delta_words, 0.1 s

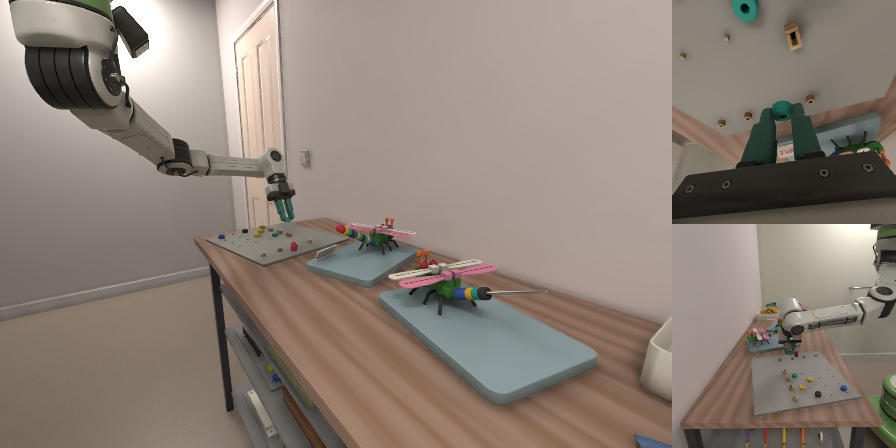R -180 226 1081, 28 89 -37, 80 0 60, 21. Base. Camera 325, 0 23 97, 100 1 0

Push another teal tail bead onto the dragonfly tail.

R right 6 up 36 near 2 tipaway 2 ccw 1 tipleft 2 close 7 B500500500
